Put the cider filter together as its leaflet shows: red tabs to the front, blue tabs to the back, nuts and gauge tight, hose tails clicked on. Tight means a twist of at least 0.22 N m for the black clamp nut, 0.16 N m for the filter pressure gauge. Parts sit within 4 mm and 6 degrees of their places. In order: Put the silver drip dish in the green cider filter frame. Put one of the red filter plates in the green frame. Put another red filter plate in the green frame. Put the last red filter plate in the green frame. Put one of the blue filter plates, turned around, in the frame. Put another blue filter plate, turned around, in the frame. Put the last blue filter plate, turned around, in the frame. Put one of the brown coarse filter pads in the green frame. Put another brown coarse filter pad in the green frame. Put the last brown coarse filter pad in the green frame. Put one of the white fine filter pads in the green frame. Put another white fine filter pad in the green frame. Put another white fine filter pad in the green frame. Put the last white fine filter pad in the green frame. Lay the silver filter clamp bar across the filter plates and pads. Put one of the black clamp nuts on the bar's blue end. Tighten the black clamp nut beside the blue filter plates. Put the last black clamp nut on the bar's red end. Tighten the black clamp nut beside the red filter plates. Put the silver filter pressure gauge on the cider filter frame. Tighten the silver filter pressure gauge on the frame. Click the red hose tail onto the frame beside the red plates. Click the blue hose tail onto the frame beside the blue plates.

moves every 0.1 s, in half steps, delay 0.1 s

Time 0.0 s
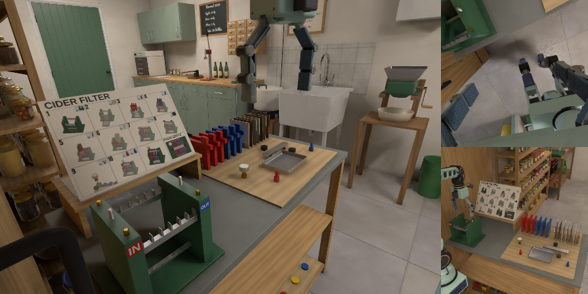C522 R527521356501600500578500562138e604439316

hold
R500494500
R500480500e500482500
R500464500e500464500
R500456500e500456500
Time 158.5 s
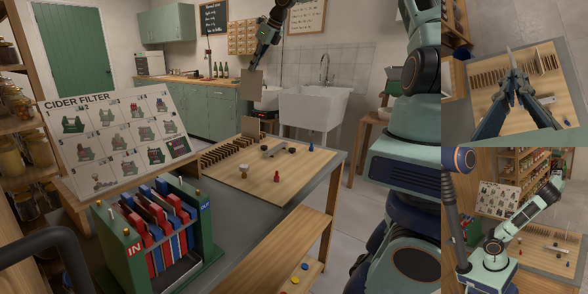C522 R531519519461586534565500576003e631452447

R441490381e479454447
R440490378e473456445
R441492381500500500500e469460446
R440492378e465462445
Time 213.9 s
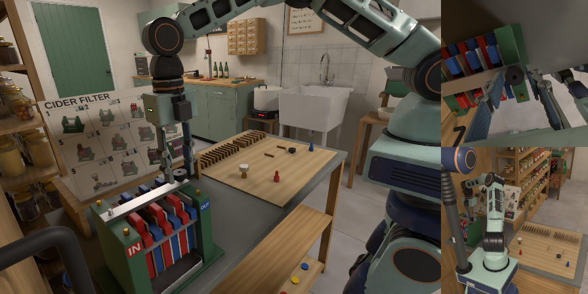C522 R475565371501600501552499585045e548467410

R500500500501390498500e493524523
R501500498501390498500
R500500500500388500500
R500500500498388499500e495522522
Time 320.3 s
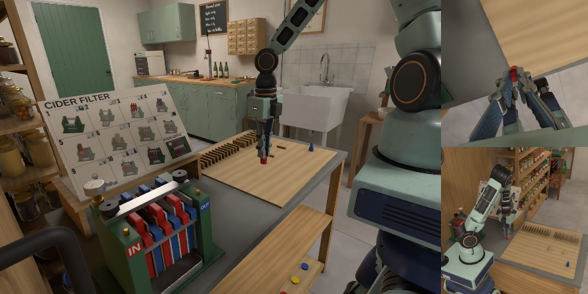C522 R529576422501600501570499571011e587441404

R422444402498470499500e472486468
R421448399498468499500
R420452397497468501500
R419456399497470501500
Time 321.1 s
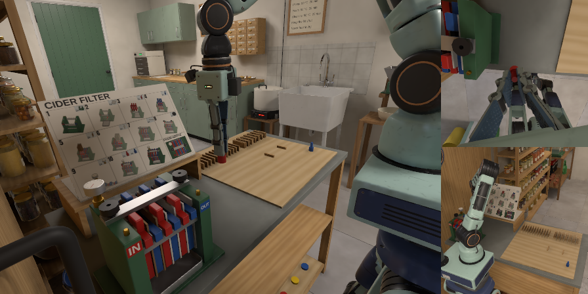C522 R495554379501600501532499595011e567441395

R424470402499472502500
R425478405499472502500
R425486405499472502500
R427496407499472502500
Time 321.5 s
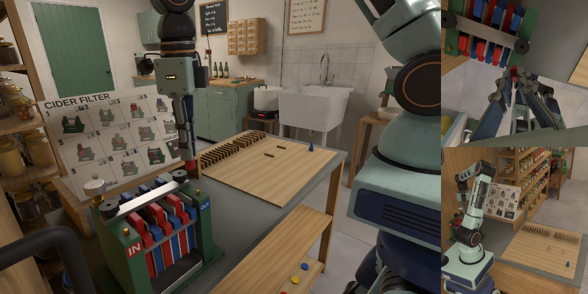C522 R479548358501600501510499599011e550448391

R431508413499474502500e419548472
R432516416499474502500e420554468
R439528422499476502500e428552462
R448538433499480502500
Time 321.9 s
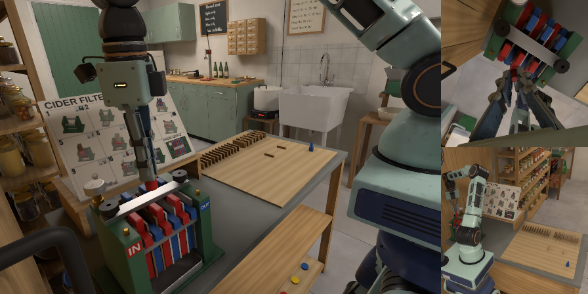C522 R464550339501600501490499600011e532459383

R467546458499488502500
R485546481
R495528496499498504500
R500510500
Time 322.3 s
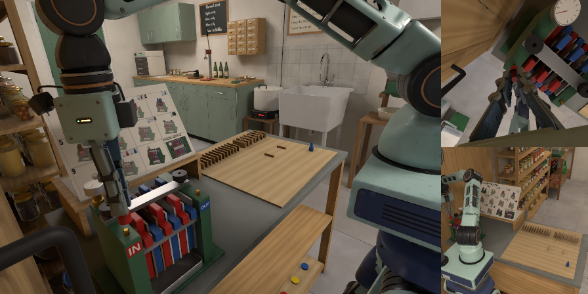C522 R457560331501600501483499598011e526465379

hold
hold
R498504499
R499508497499500497500
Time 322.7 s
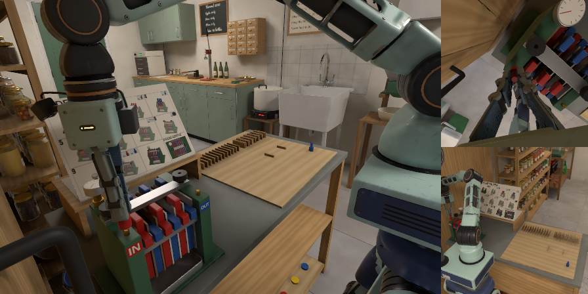C522 R457560331500600501482499598011e526465379

R499510497
R500508500
R501506503
hold
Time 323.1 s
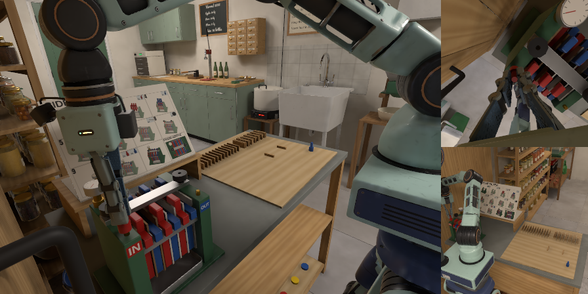C522 R457562330501600500482500598011e525467379

R499500502
R497500501
R498500499
R499500497
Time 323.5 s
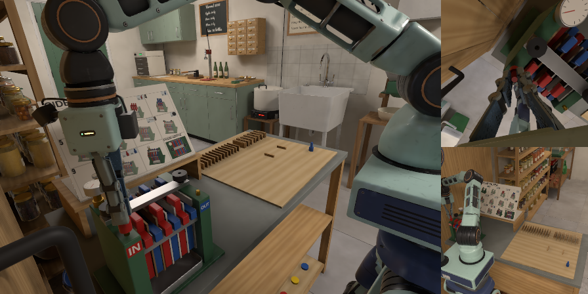C522 R457562331501600500482500598011e525467379

R499500496
R501500496
R503500499
R504500501
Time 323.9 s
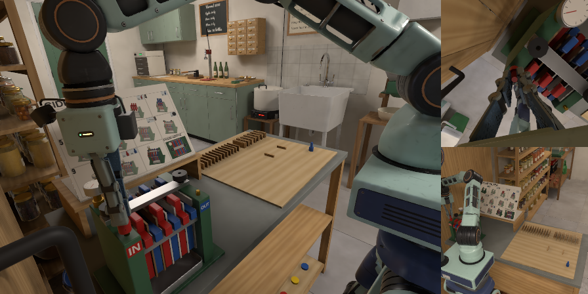C522 R457562330501600501482500598011e525467379

R501502503
R499504502
R499512502
R500520500
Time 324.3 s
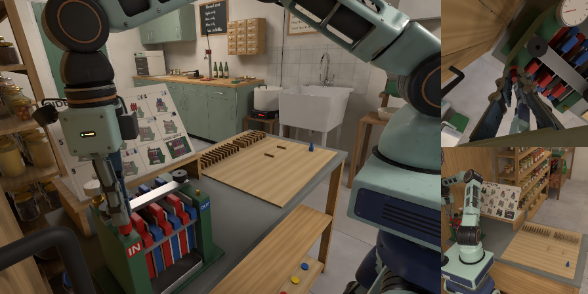C522 R457562331501600500482500598011e525467379

R498526499
R498532499
R500530500
R500520500
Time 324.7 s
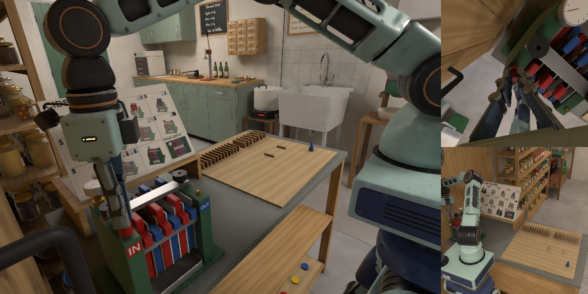C522 R457565331501600500482500598011e524467379

R500510500
R500498500
R500496500e500502506
hold
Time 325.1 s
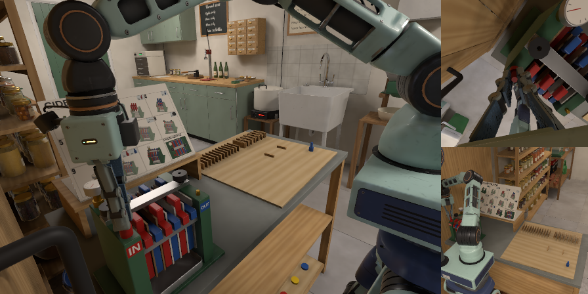C522 R457565331501600500482500598011e524468379

hold
hold
R500496500500500500531
hold
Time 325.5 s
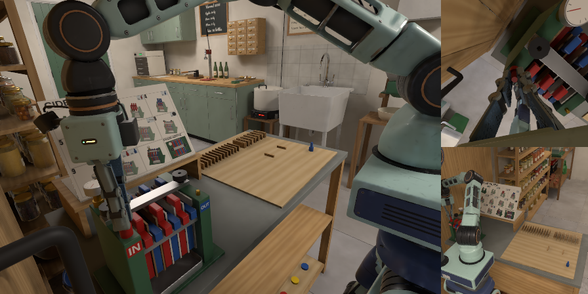C522 R457565331501600500482500598011e524468380

hold
hold
R500502500
hold
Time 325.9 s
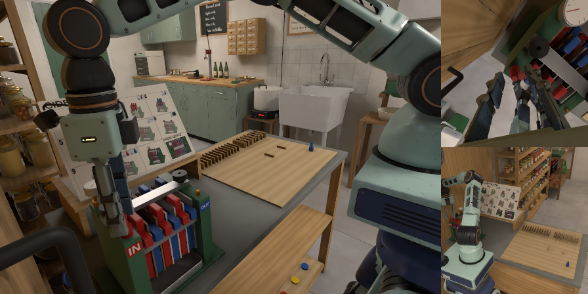C522 R457564331501600500482500598042e524468380

hold
hold
R500478500
R505456506500502500500
R524446531500510500500
